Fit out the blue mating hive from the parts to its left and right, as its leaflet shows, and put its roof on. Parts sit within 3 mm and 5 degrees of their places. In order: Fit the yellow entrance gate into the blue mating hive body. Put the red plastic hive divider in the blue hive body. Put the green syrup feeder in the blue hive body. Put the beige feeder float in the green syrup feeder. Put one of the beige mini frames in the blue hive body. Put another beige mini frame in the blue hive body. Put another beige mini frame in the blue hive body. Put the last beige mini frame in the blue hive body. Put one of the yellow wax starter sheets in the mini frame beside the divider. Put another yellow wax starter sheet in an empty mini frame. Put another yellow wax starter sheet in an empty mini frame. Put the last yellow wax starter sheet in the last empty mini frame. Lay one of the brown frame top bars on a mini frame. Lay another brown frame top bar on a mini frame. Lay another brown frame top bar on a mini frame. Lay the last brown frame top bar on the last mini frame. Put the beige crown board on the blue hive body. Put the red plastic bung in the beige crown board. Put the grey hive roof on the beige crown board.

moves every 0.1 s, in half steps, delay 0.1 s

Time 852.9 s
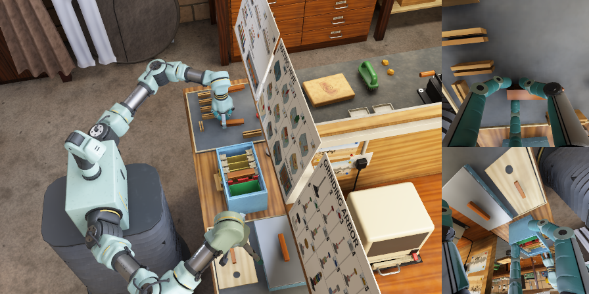C552 R494827410508593536437477574101t500391630i529516646m471517647e437804355 L481877574501600500583500556027t500514647i513493647m469482647e415825599

hold
Lt500496499i496502500m505503499
Lt500495499i494502500m508505499
Lt500494498i493502499m510507498
Lt500494498i492502498m512508497
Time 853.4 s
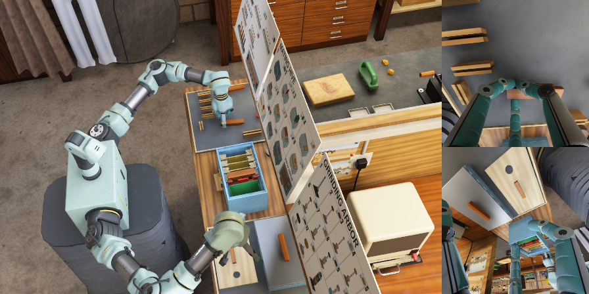C552 R494827410508593536437477574101t500391630i529516646m471517647e437804355 L481877574501600500583500556018t500509647i508496647m472483647e415825599

Lt500494497i492501496m513509495
Lt500494496i494500496m514510495
hold
hold
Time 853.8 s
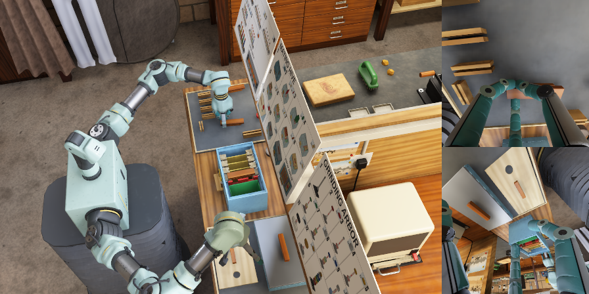C552 R494827410508593536437477574101t500391630i529516646m471517647e437804355 L481877574501600500583500556016t500508647i507496647m472484648e415825599

hold
hold
L498484496
L498468489
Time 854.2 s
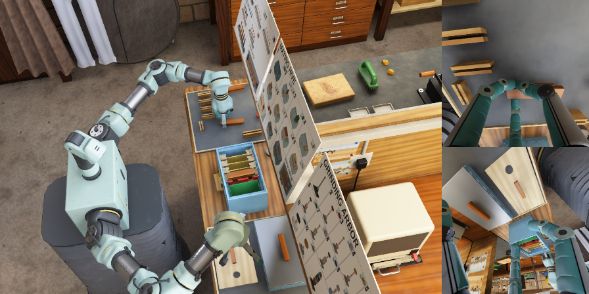C552 R494827410508593536437477574101t500391630i529516646m471517647e437804355 L481877574501600500583500556016t500508646i507496647m472484648e415825599

L499442468
L501424443
L501410417501498503500
L503406400499496504500
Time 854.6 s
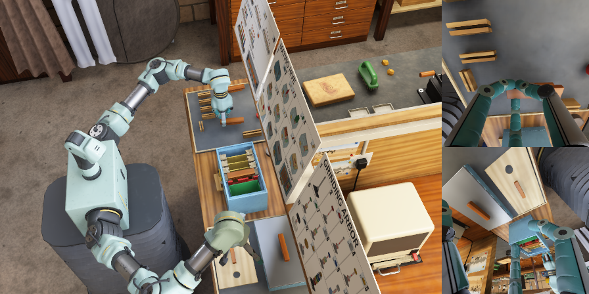C552 R494827410508593536437477574101t500391630i529516646m471517647e437804355 L481869569501600500583500556016t500508646i507496647m472484648e416822597

L504406388498494506500
L505410382498494506500
L506412380500494507500
L506414377499494509500
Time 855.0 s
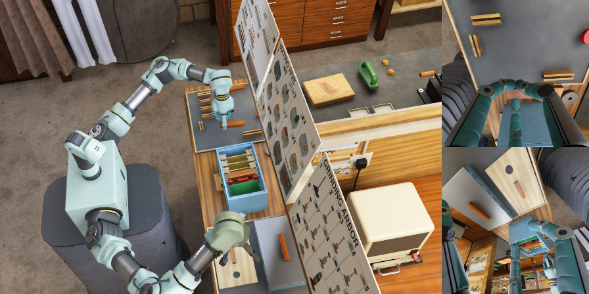C552 R494827410508593536437477574101t500391630i529516646m471517647e437804355 L482856553498600499581502558016t500508646i507496647m472484648e423813589

L507418376499492509500
L508424374497492508500
L510436368497492508500
L512452365497492508500
